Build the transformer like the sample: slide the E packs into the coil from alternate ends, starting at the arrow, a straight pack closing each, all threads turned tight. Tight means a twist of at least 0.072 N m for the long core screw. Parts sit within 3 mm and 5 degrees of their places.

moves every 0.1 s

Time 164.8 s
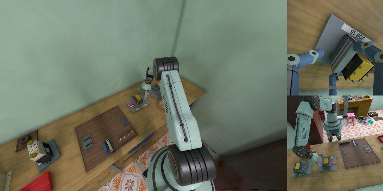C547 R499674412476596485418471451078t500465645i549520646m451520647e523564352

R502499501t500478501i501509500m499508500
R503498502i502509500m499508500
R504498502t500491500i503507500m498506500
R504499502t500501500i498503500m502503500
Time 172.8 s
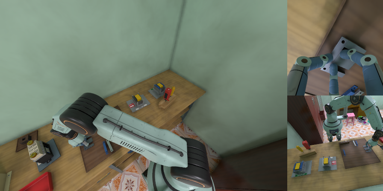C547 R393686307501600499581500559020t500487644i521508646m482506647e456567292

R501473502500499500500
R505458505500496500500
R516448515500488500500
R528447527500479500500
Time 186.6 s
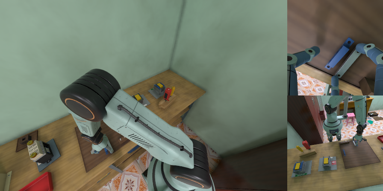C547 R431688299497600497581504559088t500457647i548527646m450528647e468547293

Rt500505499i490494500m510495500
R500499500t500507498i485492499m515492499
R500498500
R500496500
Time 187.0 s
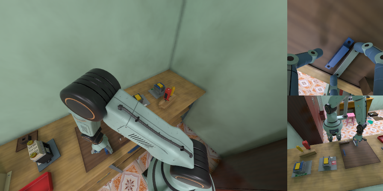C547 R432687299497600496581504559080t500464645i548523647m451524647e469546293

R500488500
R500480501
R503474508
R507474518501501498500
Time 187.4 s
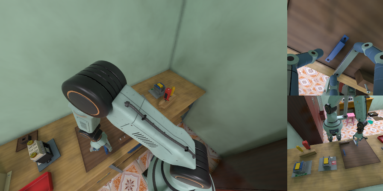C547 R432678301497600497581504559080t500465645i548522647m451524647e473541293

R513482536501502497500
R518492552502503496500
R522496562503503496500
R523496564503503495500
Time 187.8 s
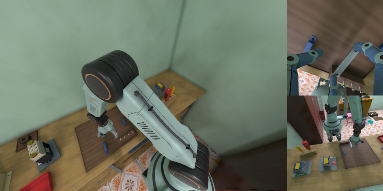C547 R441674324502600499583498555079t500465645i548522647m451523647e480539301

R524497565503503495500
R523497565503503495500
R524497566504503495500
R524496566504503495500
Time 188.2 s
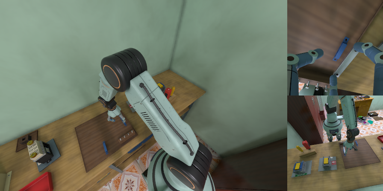C547 R451673352509600503585491551079t500465645i548522647m451523647e485542314

R524497565504503495500
R523497565504503496500
R523497564504504496500
R522497561504503496500
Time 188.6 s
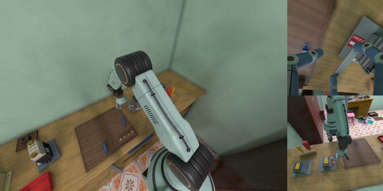C547 R461671379515599506587484546079t500465645i548522647m451523647e490548326

R518499547503502496500
R514501533
R510503518502501499500
R507503508
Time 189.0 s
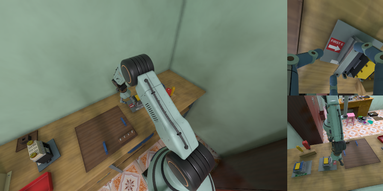C547 R467672392518598508588480544079t500465645i548522647m451523647e492554333

hold
hold
R500500500
R500500500
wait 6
R501499501
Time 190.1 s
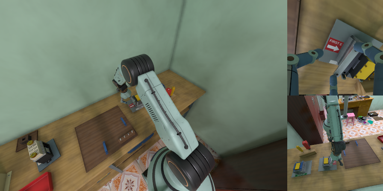C547 R467672392518598508588480544079t500465645i548522647m451523647e493554333

R502499503
R503499503
R503500503
R502500503
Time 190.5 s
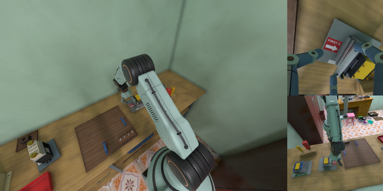C547 R468672393518598508588480544079t500465645i548522647m451523647e493554334

R500500503
R501499502
R503499502500499499500
R505499501501496499500
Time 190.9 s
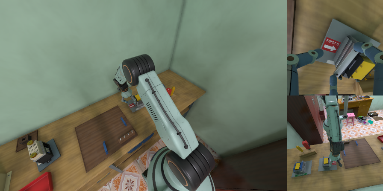C547 R469672394518598508587480544079t500465645i548522647m450523647e493555334

R505500500501495500500
R505500500500496500500
R505500501499497500500
R503499501500498500500
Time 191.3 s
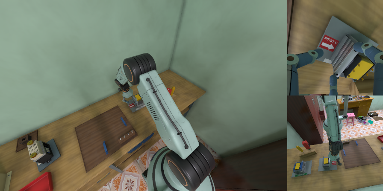C547 R471672395518598510584480550079t500465645i548522647m450523647e495553334

R502499501i487496499m514496499
R500500500t500495501i491498499m510498499
R499500500t500485502i498503500m503502500
R498499499t500479502i503506500m499505500
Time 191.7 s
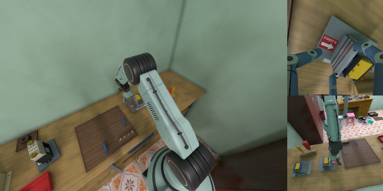C547 R471672395518598510584480550083t500459646i548521647m451522647e495553334

R497499498i503506500m498505500
R496498497t500491500i503507500m498506500
R495499497t500500499i499504500m502503500
R495500497t500506500i492498500m508498500
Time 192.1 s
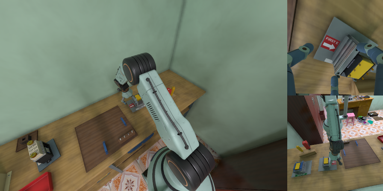C547 R469671394518598510584479550099t500443647i550528647m450528647e494553333

R495501497500499500500t500510500i488494500m512494500
R496503497t500501500i499499500m501499500
R497505497t500504500i495497500m505497500
R498505499t500498500i503502500m497502500
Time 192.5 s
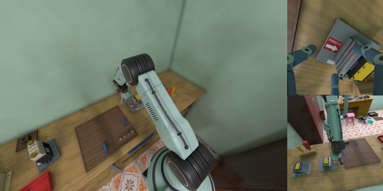C547 R468673392518598510584479551084t500449647i543525647m457525647e493553333

R500503500i502501500
R503501502
R505500503
R504500502
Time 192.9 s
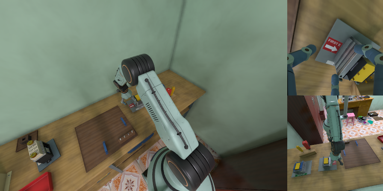C547 R469673393518598510584479551087t500449647i545526647m455526647e493554333

R503500502
R503499501
R502499501
hold
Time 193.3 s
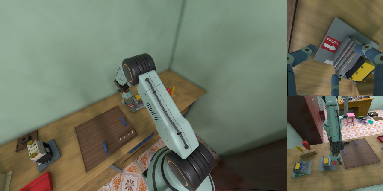C547 R470673393518598510584480551087t500449647i545526647m455525647e494554334

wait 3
R501500500
hold
Rm499501500
Ri500501500
Rm499502500
R500500500
R496497498i500502500
R493495496t500505500i496499500m504499500
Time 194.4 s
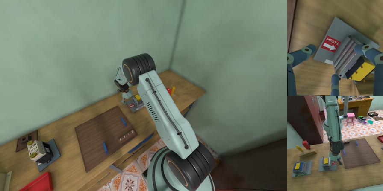C547 R469673393518598510584479551088t500449647i545526647m455526647e494553333

R493495496i496498500
R495498495499500500500t500505500i496497500m504497500
R493502485498499501500t500501500i500499500m500499500
R489506472498498503500t500504499i495497499m505497499
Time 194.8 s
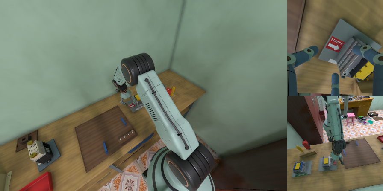C547 R467672389517598509583481552079t500454647i541524647m458524647e492552331

R484510456497497505500t500501500i498498500m503498500
R480513444495497506500t500504500i495497500m505497500
R478514439494496507500t500499500i500500501m500500501
R478515439494496507500t500499500i501500500m499500500
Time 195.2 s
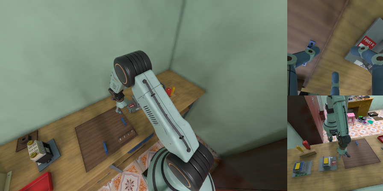C547 R458677367509600504582490557071t500456646i538522647m462522647e489547324

R480513446495497507500
R484511456496497506500
R490507473
R496503488
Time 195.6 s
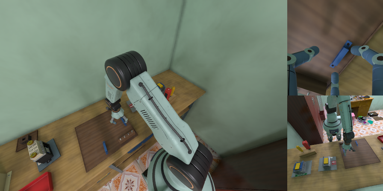C547 R451682349501600500580499560074t500455646i539522647m461522647e485546319

R499501497499500501500
hold
hold
R500501500
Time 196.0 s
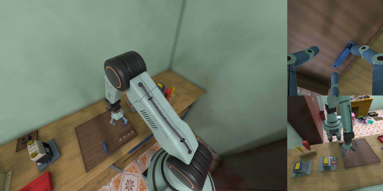C547 R451682348500600499580500560074t500455646i539522647m461522646e485546318

R500504500
R500507500500501500500
R500510500
R500510499
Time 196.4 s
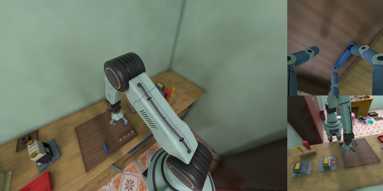C547 R451685348500600499580500559074t500455646i539522647m461522646e483547319

R500507499t500506500i495497500m505497500
R500504500t500512500i489494500m510494500
R500503500t500512500m511494500
Rt500512500i489494500m511494500
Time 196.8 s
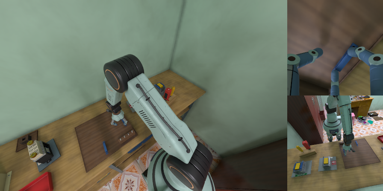C547 R451687347500600499580500559057t500465647i532518647m467518647e483549320

Rt500512500i499500500m500501500
Rt500500499i495498498m505499498
Rt500500499i491496497m509496497
R500501500t500502498i486493496m514493496
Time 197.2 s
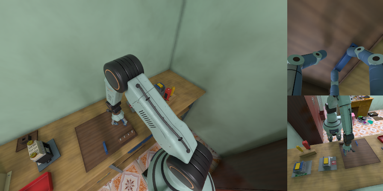C547 R451687347500600499580500559052t500471646i532517647m467517647e483549320

Rt500505498i486494496
R500500500
hold
R500498500m514497496
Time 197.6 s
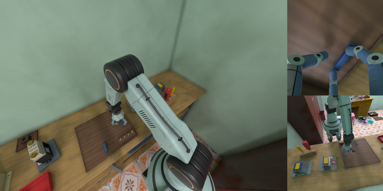C547 R451687347500600499580500559047t500476644i532514647m467514647e483549320

R500496500
R500490500
R500485501
R502484508500501501500
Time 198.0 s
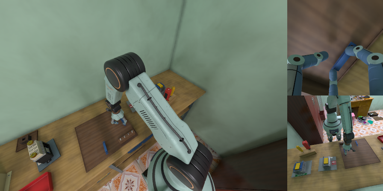C547 R451683348500600499580500559047t500476644i533513647m467513646e484546319

R507487517499502501500
R513486534499504501500
R519483548499505501500
R523481557499506502500
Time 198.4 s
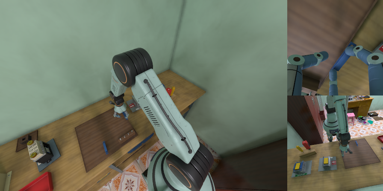C547 R456676361498600498583503555047t500476644i533513647m467513646e491545323

R524480560499506502500
R523480560499506502500
R521481555499506502500
R517488540
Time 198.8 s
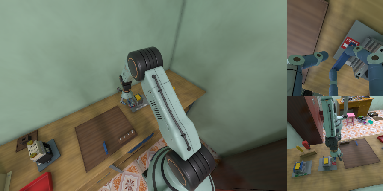C547 R466668386494600496588507547047t500476644i533513647m467513646e500548333

R512494525500502501500
R508499514
R506503506
R504503502
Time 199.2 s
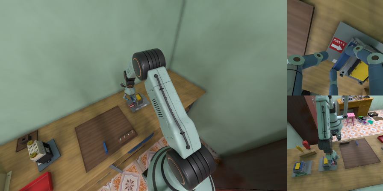C547 R470667394493600495589508545047t500476644i533513647m467513646e503550336

hold
hold
hold
R500500500
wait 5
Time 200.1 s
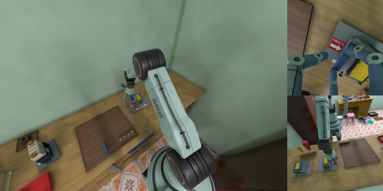C547 R470667394493600496589508545047t500476644i533513647m467513646e503550336

R501500501501500498500
R503500502503500496500
R503500502
R503499502
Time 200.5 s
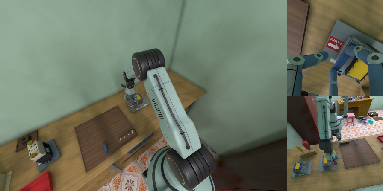C547 R471667394497600498589504546047t500476644i533513647m467513646e503550336

R502500503
R501500503
R501500502
R503500502500499500500
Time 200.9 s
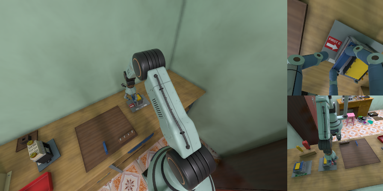C547 R472667395497600498589504546047t500476644i532513647m467513646e503550336

R504500502500497500500
R505501501500495500500
R505501501500495500500
R504500501500497500500
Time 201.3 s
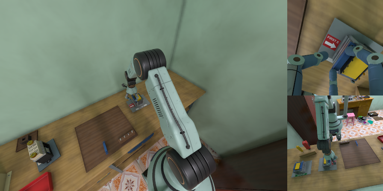C547 R474668396497600498586504551047t500476644i532513647m467513646e504550337

R503500501
R502500501i487496496m513496496
Rt500496501i491499498m509499498
R500500500t500488502i498503499m502503499
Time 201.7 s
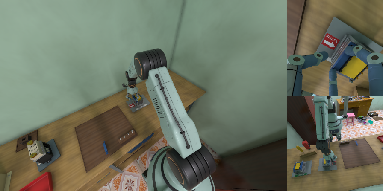C547 R475668396497600498586504552047t500475644i533513646m467512646e504550337

R499499499t500484502i504506500m496506500
R498499499i504507500m496507500
R498498499t500493501i504506501m496506501
R498496499i502503500m499504500
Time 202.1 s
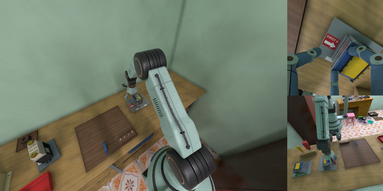C547 R474667396497600498586504552065t500460646i536520647m464519646e504550337

R498492499i500501500m500501500
R499491499
R499494499
hold
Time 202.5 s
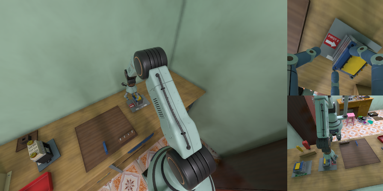C547 R473664396497600498586504552067t500458647i536521647m464521646e504548336

hold
hold
R496497498
R493494495t500497500i503502500m497502500
R493495495500499500500
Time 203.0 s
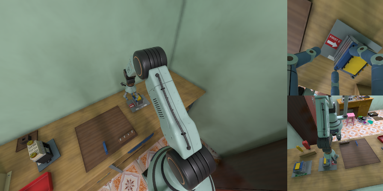C547 R472663395497600498586504552068t500458647i536521647m464521646e504547335

R495498495500497500500t500497500
R494501488500489500500
R491503478501478500500
R486506465501465500500
